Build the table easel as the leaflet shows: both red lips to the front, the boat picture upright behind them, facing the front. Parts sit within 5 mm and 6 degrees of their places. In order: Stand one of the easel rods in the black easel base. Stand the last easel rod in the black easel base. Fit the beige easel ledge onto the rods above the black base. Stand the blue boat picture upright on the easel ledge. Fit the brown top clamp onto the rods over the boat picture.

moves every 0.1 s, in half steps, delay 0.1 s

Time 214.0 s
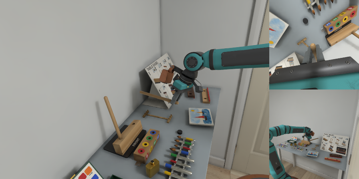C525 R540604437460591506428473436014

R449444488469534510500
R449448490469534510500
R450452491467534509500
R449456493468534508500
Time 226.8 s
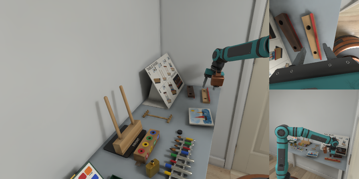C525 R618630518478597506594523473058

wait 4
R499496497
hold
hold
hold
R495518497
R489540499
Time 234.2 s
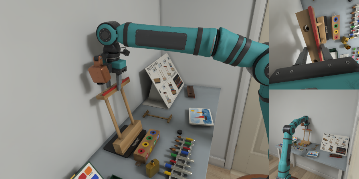C525 R473575422492600504588509454044

R509534496496500495500
R514552496497500494500
R517568494
R521582491
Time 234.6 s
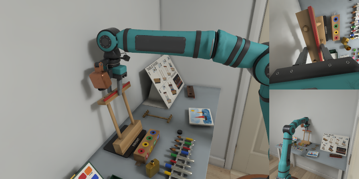C525 R474583421495600503588506453044

R523590488
R525596488
R525598488
R524598490
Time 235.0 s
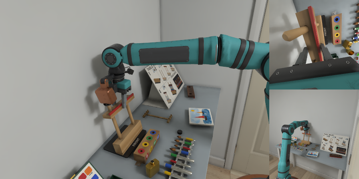C525 R477598419495600503588506453044

R524596490
R524596490
R524594490
R519580490498500499500
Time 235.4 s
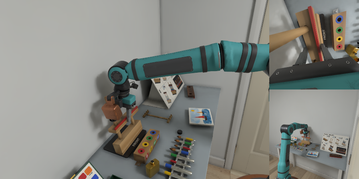C525 R481617417495600503588506453044

R516562493
R512542495499500497500
R509528496499502497500
R505514498
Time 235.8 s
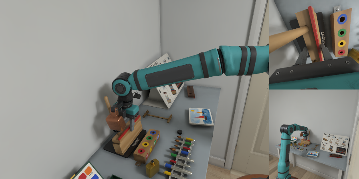C525 R483627416496600502588505453044

hold
hold
R502496501
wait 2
R503496499
R503498499500500500513
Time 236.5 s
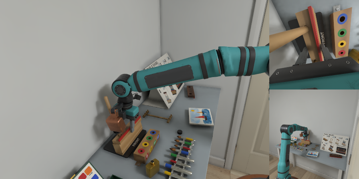C525 R483627416496600502588504453044

hold
hold
hold
R503486499
R504464500
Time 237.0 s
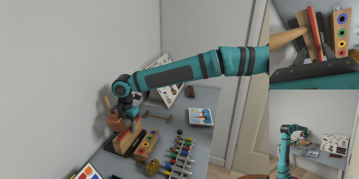C525 R483627416497600502588504453057

R511436497
R525414491
R547406478
R575412464500498500500
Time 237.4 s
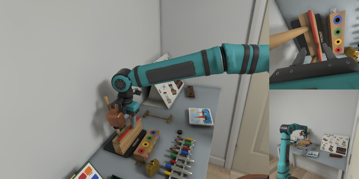C525 R486617415497600502588504453057

R596432462502494497500
R608458478504486489500
R606486502509478480500
R595506523511472472500
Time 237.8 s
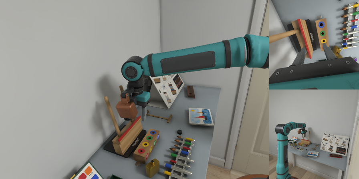C525 R501606410500600504590502457057

R586520534511468467500
R582524538509468466500
R580526542509468466500
R580526542508468465500
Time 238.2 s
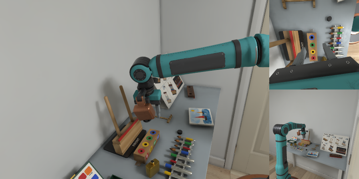C525 R516609415516598511596487474057

R580526542506468464500
R580526542504468463500
R580524542502470463500
R578524541502470463500
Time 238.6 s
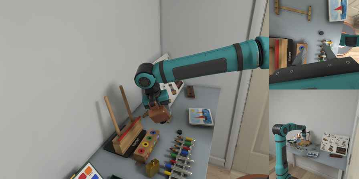C525 R528613421531594518595471490057

R578522541501470462500
R578524541499472461500
R580522542497472460500
R578522541495474459500
